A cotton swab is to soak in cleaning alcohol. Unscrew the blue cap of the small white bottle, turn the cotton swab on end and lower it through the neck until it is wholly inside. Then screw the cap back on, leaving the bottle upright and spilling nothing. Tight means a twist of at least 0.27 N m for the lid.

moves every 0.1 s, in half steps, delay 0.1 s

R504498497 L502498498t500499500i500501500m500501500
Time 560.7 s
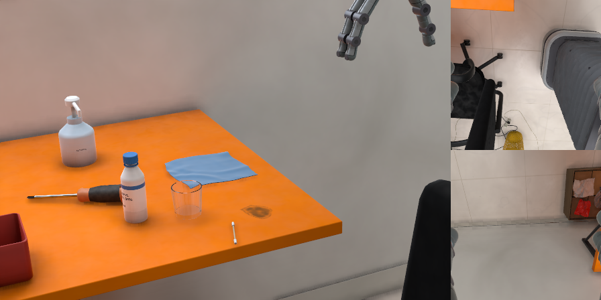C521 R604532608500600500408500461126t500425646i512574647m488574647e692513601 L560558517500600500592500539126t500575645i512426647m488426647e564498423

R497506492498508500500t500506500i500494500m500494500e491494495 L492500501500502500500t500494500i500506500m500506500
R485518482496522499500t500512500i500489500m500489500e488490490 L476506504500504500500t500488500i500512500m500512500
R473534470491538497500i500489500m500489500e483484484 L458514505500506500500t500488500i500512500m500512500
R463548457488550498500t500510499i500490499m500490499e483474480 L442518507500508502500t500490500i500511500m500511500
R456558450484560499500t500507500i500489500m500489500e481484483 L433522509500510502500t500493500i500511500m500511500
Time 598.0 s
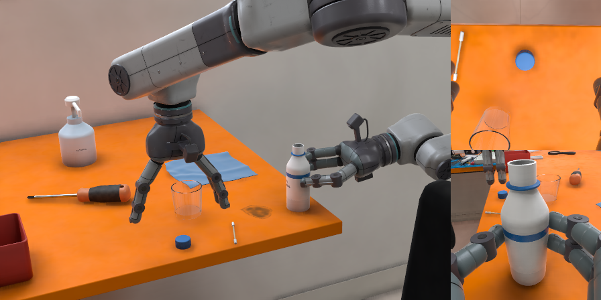C521 R529623541406516471471500596034t500474645i512526646m488526646e679598564 L476620509500600499406500465126t500575646i512426647m488427647e535526445

L510496500502504500500t500488500i500512500m500512500
L512496500500504500500t500489500i500511500m500511500
L512496500500504500500t500492500i500511500m500510500
L512496502500504500500t500494500i500511500m500511500
L512496502500506500500t500495500i500511500m500511500
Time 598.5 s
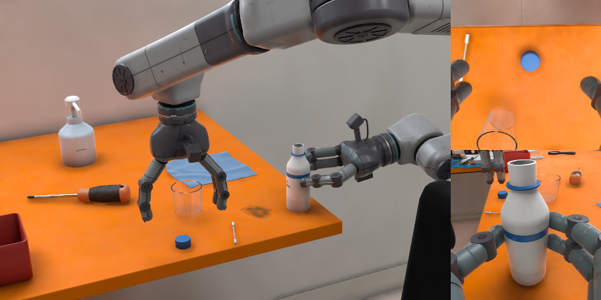C521 R529623541406516471471500596034t500474645i512526646m488526646e679598564 L478620510500600500405500468103t500561646i512441647m488441647e536525444

L514498502500506500500t500494500i500511500m500511500
L518498501500506500500t500493499i500511495m500511496
L521498503500508500500t500492499i500511491m500511492
L521500503500508500500t500492500i500512486m500512487
L521500503500508500500t500491497i500511488m500512487
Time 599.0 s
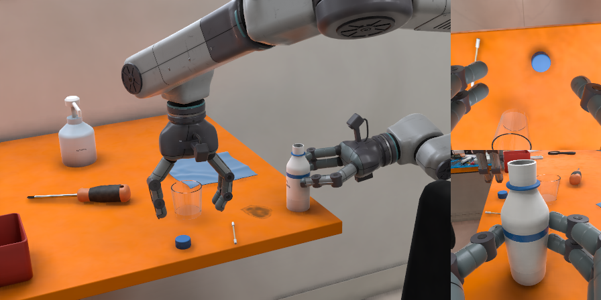C521 R529623541406516471471500596034t500474645i512526646m488526646e679598564 L483620511500600500403500474072t500550645i512461641m488460642e536523444

L521500503500508500500t500491493i500511492m500511491
L521500503500508500500t500491490i500510497m500510496
L521500503500508500500t500489487i500510499m500509499
L521502503500508500500t500490490i500511500m500511500
L521504503500508500500t500491494i500505500m500505500
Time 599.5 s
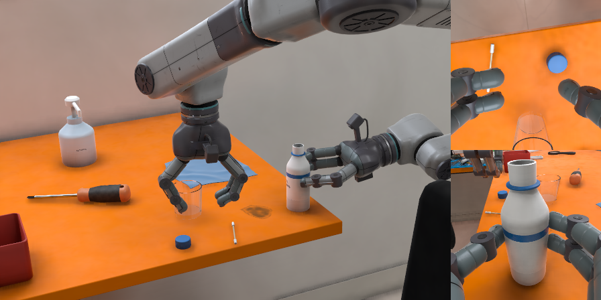C521 R529623541406516471471500596034t500474645i512526646m488526646e679598564 L487621512500600499402500481040t500534633i512477631m488476631e537521443

L521504503500508500500t500494498i500505500m500506500
L521502503500508500500t500495500
L521502503500506500500t500495500
L518504501500506500500t500493500
L516504501500506500500t500494500
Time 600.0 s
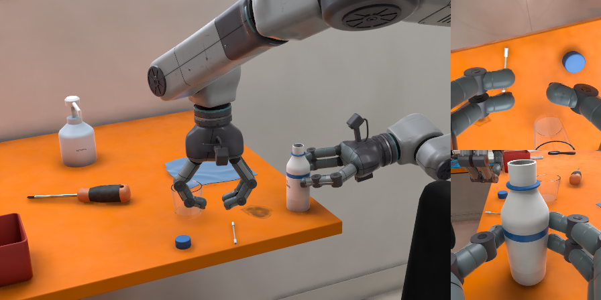C521 R529623541406516471471500596034t500474645i512526646m488526646e679598564 L493623513500600499401500488024t500525630i512483631m488484631e537520443

L512504502500504500500t500494500
L512504502500504500500t500499499i500501499m500501499
L512504502500504500500t500498498i500503498m500503498
L512504500500504500500t500499500i500499500m500499500
L512504500500504500500i500499501
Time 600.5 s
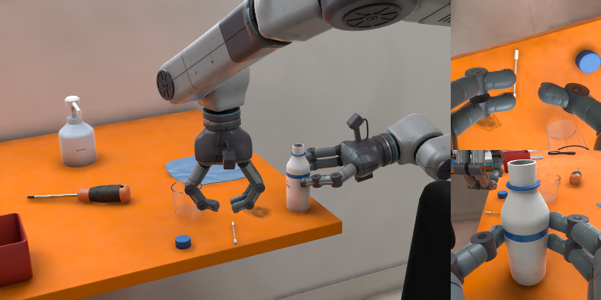C521 R529623541406516471471500596034t500474645i512526646m488526646e679598564 L496625513500600499400500492017t500519629i512485630m488485630e537521443

Lt500499501m500498501
hold
hold
L506512499
L508528501
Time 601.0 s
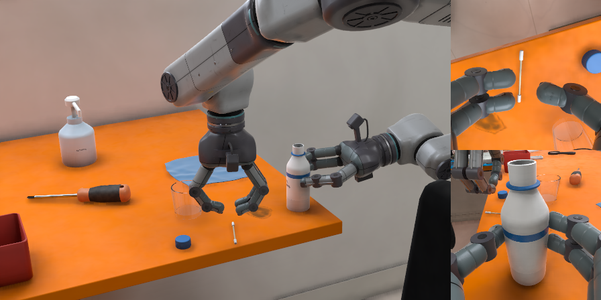C521 R529623541406516471471500596034t500474645i512526646m488526646e679598564 L497627513500600499400500494017t500518630i512483631m488483631e537521443

L510542500500502500500
L508544501
L506540499
L504532499
L504520497
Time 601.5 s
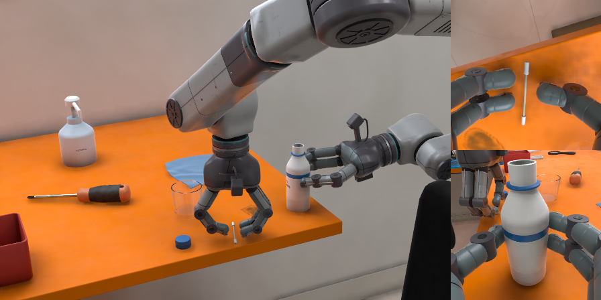C521 R529623541406516471471500596034t500474645i512526646m488526646e679598564 L498638514500600499400500495017t500518630i512483631m488483631e535526445

Rt500525490m500479493 L504510497
L502502500
hold
hold
Lt500495500i500505500m500505500
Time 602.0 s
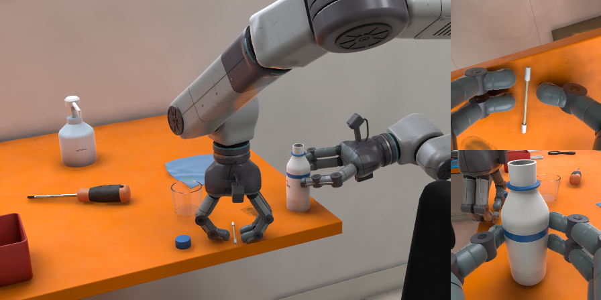C521 R529623541406516471471500596034t500474645i512526646m488526646e679597564 L498639514500600499400500494017t500518629i512484631m488484630e535527446

hold
Li500505500
Lt500497500i500505500m500504500
Lt500497501i500504501m500504501
Li500504501m500504501
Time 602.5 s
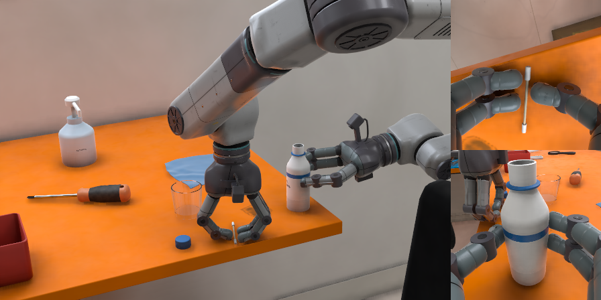C521 R529623541406516471471500596034t500474645i512526646m488526646e679598564 L498639514500600499400500494004t500512629i512490630m488490630e535527446

Lt500497501i500504501m500504501
Lt500496500i500505500m500504500
Lt500496500m500504500
Lt500501500i500501500m500501500
Lt500499499i500501499m500501499
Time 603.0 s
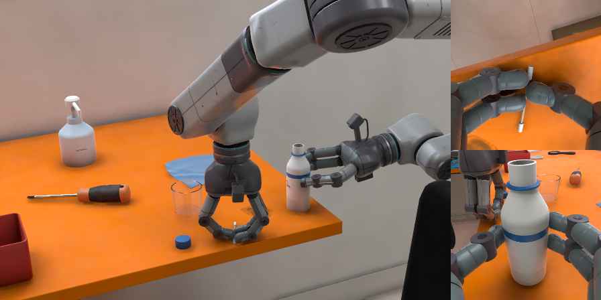C521 R529623541406516471471500596034t500474645i512526646m488526646e679597564 L498639514500600499400500494000t500509630i512494631m488493631e535527446

Lt500498498i500502498m500502498
L500500498i500502499m500502499
L502494498
L502488498
L502478498
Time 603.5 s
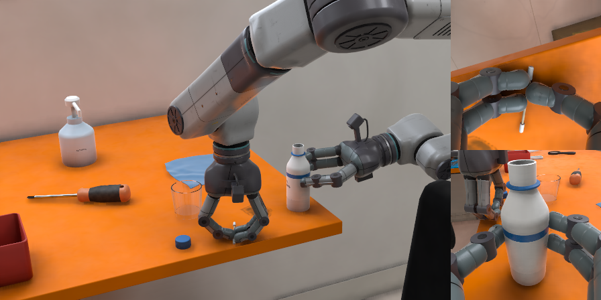C521 R529623541406516471471500596034t500474645i512526646m488526646e679598564 L498638514500600499400500494000t500508629i512495630m488494630e535527445

L502468500
L502460500i500502499
L502460500
L502464500
L502472500
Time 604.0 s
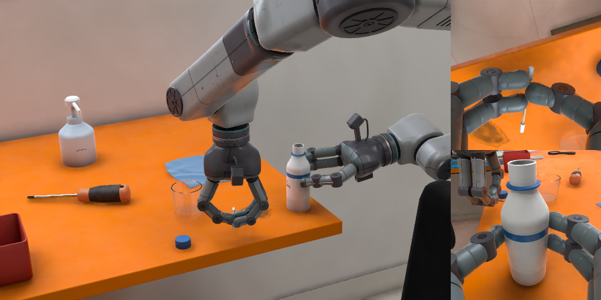C521 R529623541406516471471500596034t500474645i512526646m488526646e679598564 L498630514500600499400500495000t500508628i512495630m488494630e537522444

L502484500
hold
hold
hold
L509476505494486501500
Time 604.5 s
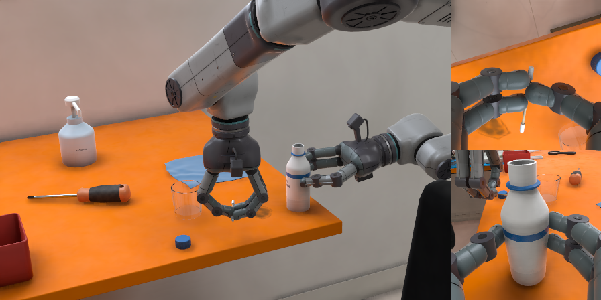C521 R529623541406516471471500596034t500474645i512526646m488526646e679598564 L498628514500600499400500495000t500508628i512495630m488494630e537521443

L516452514488472500500
L523426521481456497500e493516507
L528412524477444494500e488528514
L531402528474438490500
L533402527473434486500
